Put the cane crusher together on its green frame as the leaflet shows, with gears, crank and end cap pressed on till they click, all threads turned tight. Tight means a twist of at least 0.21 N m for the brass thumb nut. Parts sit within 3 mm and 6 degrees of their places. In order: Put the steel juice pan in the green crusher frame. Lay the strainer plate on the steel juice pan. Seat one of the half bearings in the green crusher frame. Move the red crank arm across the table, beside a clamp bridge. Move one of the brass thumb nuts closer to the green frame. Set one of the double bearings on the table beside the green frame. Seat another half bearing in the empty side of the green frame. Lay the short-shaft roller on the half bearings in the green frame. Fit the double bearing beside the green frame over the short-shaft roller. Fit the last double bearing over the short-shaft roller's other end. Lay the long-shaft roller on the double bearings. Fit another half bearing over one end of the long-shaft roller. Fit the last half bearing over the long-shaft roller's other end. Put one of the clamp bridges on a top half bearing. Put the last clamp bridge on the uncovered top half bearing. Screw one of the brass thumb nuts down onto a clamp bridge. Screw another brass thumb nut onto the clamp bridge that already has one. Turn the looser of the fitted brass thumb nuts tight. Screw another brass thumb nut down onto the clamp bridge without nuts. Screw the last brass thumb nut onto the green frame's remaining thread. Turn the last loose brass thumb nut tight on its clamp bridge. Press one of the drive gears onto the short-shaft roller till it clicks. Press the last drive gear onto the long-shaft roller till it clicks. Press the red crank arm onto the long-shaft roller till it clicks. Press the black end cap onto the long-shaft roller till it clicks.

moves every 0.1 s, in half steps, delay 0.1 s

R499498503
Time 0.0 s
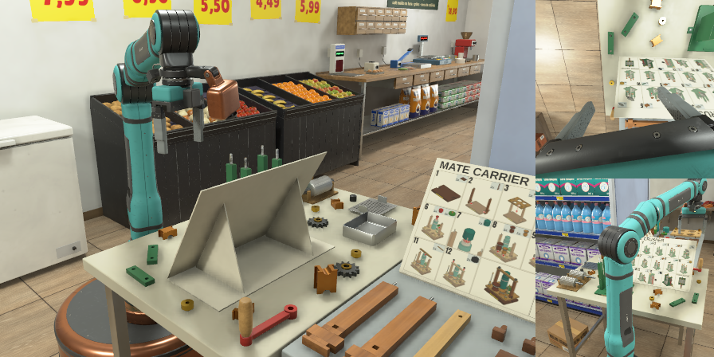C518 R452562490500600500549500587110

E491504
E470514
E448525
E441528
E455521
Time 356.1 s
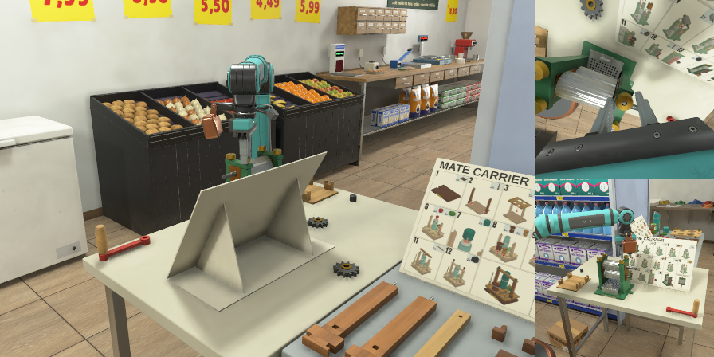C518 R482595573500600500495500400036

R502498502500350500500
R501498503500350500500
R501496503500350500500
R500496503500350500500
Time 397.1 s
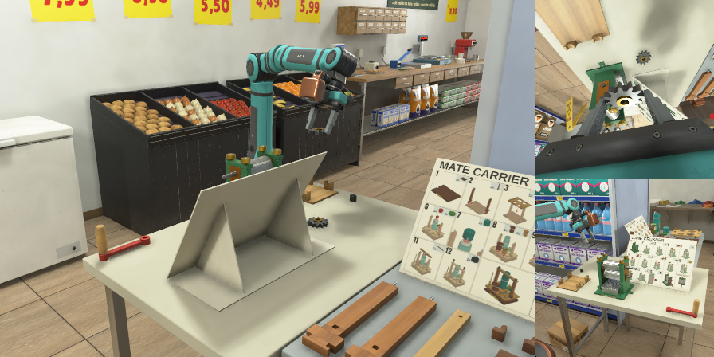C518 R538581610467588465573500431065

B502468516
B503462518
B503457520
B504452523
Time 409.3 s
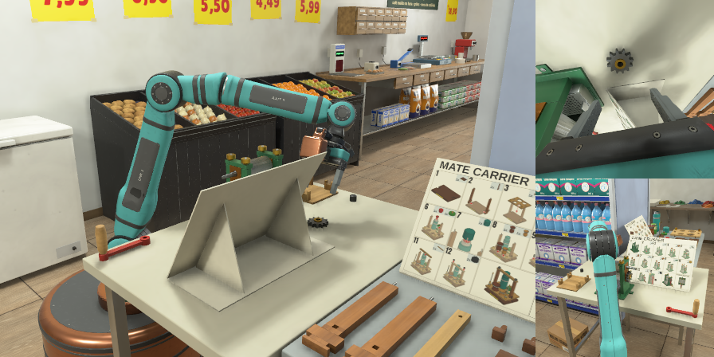C518 R537621575470588464578501437086

R494584499
R496548498
hold
R497506500
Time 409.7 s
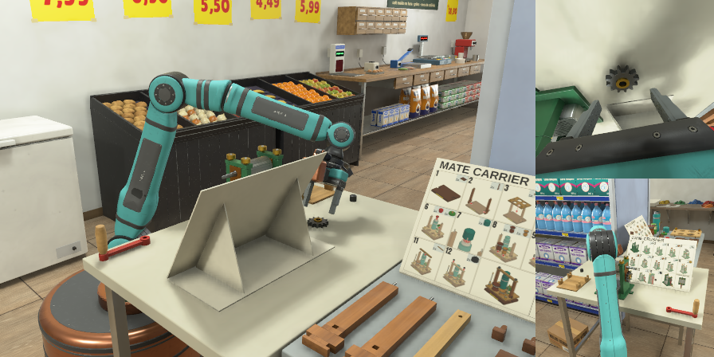C518 R536634575470588464578501437086

hold
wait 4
R496496498
hold
hold
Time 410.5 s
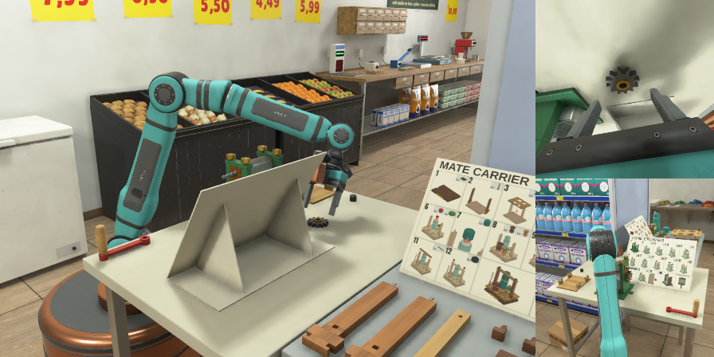C518 R536635575470588464578500437086

R496510495
R496522495
R496538495
R497544497
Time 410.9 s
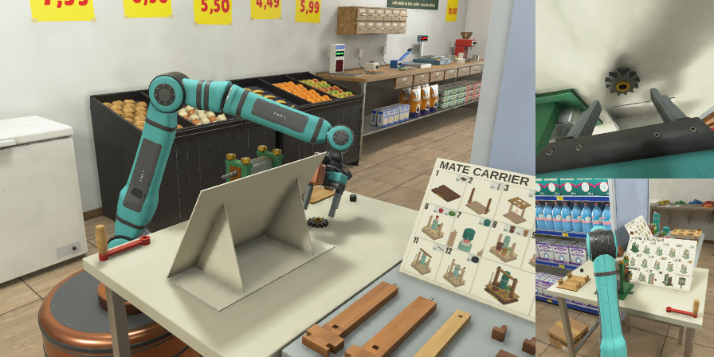C518 R536637575470588464578500437086

R499542498499500498500
R497532500
R497518500
hold
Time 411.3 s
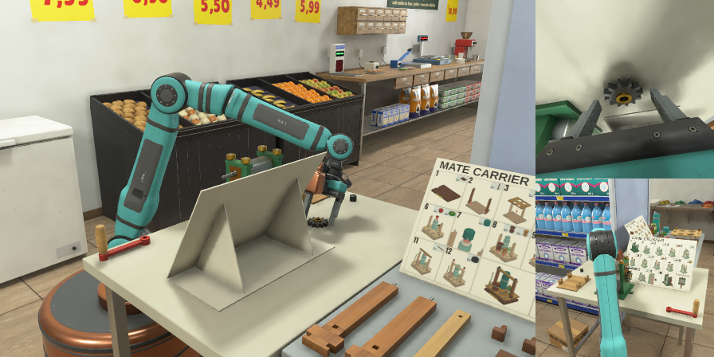C518 R536643575470588463578500437086

hold
R497498500500500500460
R497498500500500500460
R497498500500500500460
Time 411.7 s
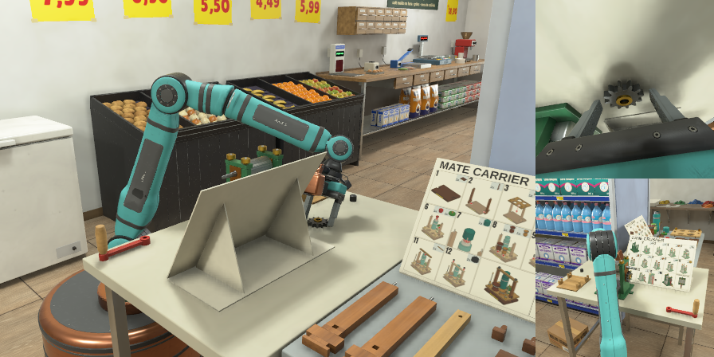C518 R536644575470588463578500437071

R497498500500500500460
R497496500500500500490
R497488500500500500490
R497476500500500500490
R499456498
R499438498
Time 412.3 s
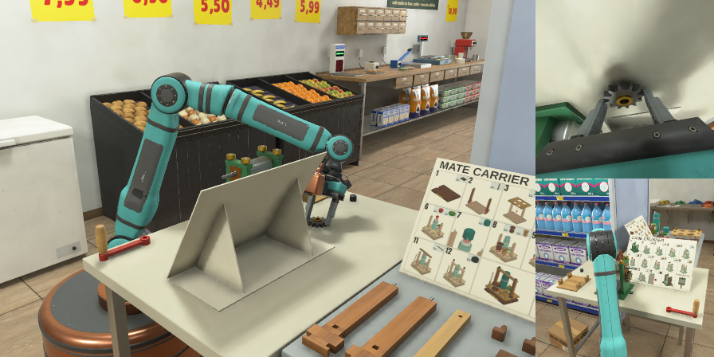C518 R536643575470588463578500437065

R497436500
R497446500
R497464500
hold
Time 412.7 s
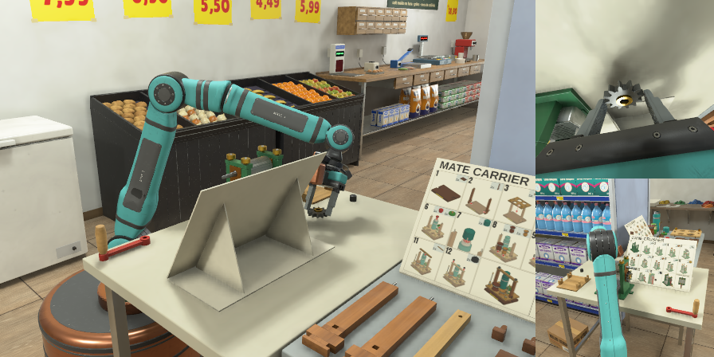C518 R536635575470588463578500437065

hold
hold
hold
R497480500
R497458500
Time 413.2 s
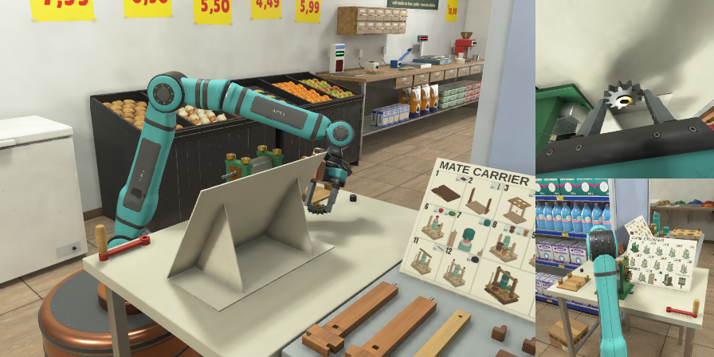C518 R536633575470588463578500437065

R497418500
R497384500502500499500
R492360496506502501500
R485350494514504501500
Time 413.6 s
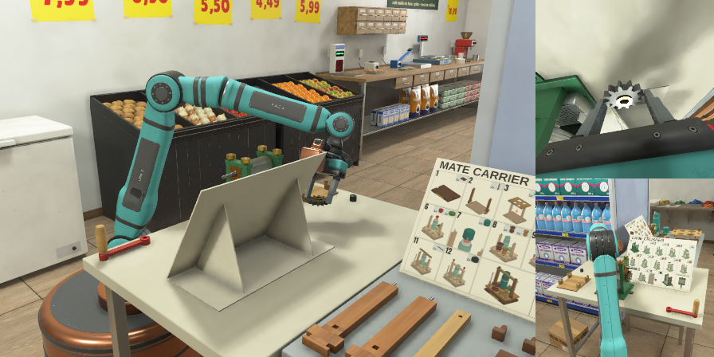C518 R536624575470588463578500437065

R470360488535508502500
R452376482555510501500
R429402468574512495500
R411424455583512487500
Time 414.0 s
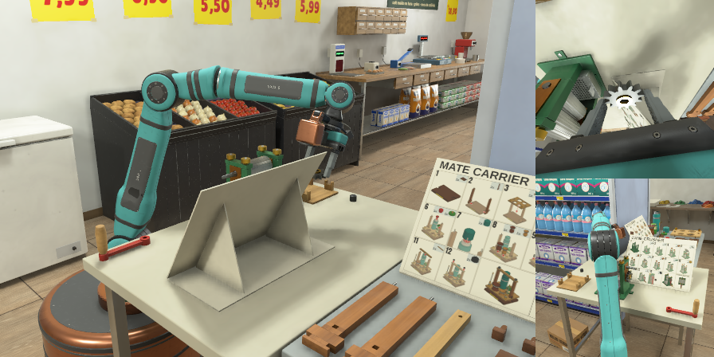C518 R533602573469592477576509435065

R396448444587512475500
R390466437585512464500
R388478435581514453500
R389484433573514441500
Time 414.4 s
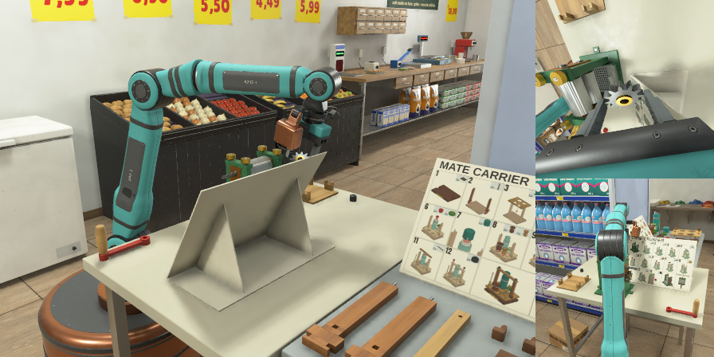C518 R519593566478595521574530440065

R388490438563516431500
R390494442553518423500
R388498452543522418500
R387504464533524414500
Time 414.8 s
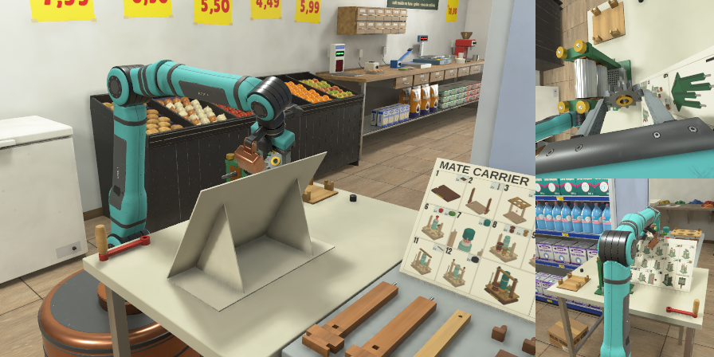C518 R502592556512582556579526445065

R383510482523526414500
R377518497513528419500
R372530517507522440500
R370540534501514463500
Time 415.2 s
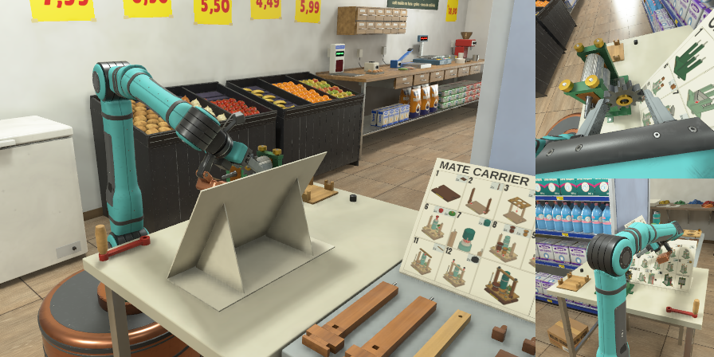C518 R484593551553557563577498437065

R385550545
R408552550499502496500
R442550547500500500500
R471544542
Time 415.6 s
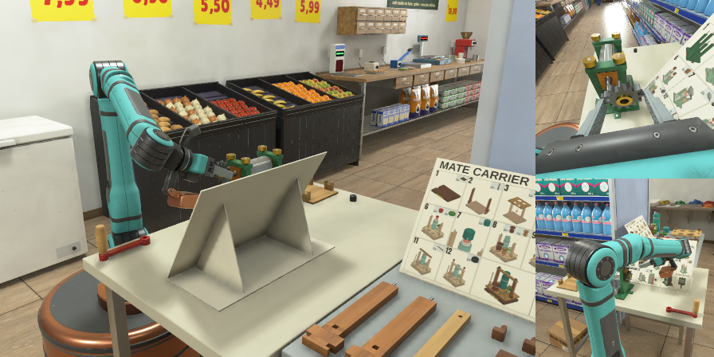C518 R465600557566547559572486432065

R489528529
R497514517
hold
hold
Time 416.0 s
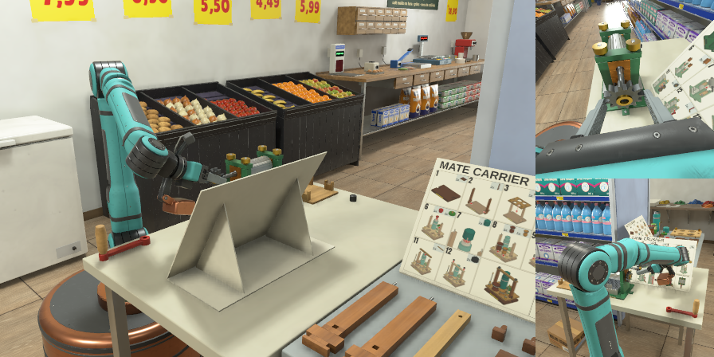C518 R462606562565547560572487432065

hold
hold
hold
R500498503
R501498504
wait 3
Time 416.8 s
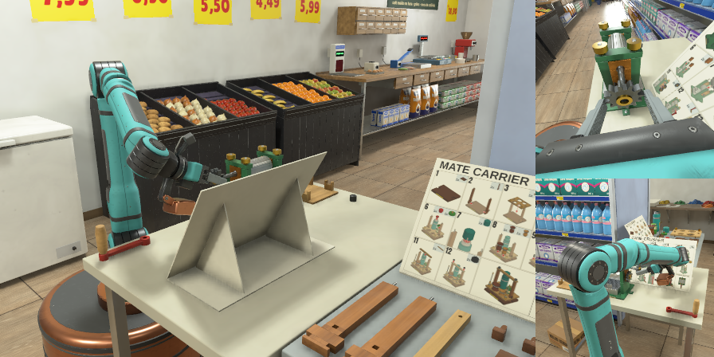C518 R462606562565547560572487432065

hold
R503498506
R508498512
R512498516
R515498519
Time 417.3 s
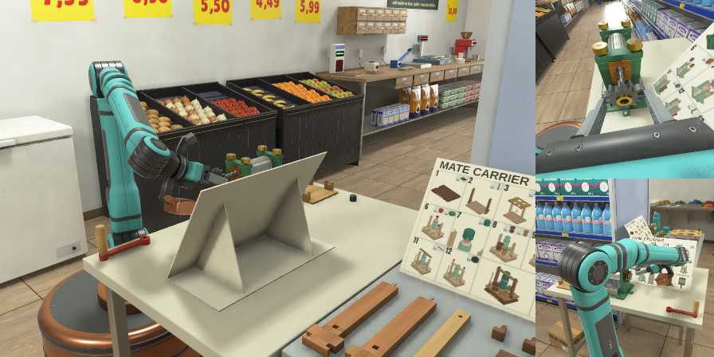C518 R463607563565547560572487432065

R519498523501500499500
R523498528
R527498532
R529496533
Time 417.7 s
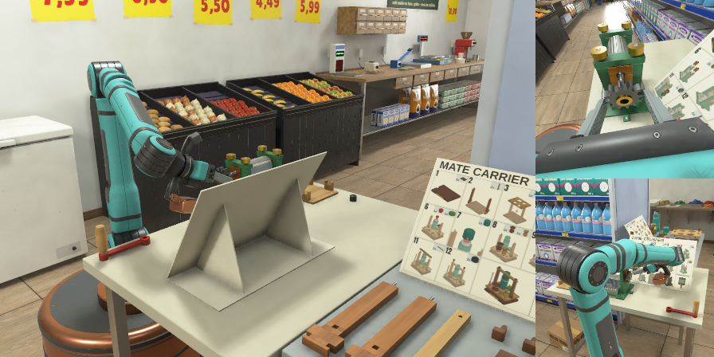C518 R466607566565547560572487432065

R525496532
R522496529
R519498523
R516498520
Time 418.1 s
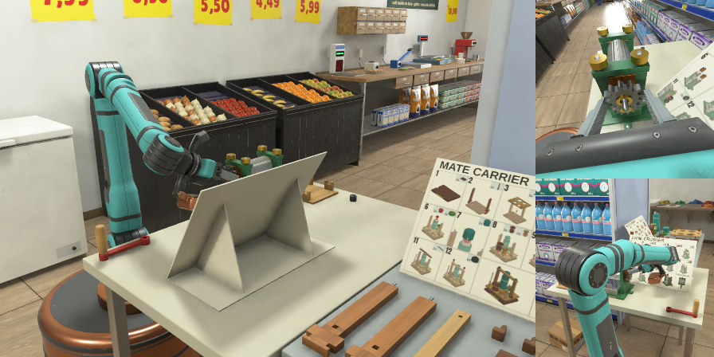C518 R470607571565546560572487432065

R515498519
R512498516
R511498514
R508498512
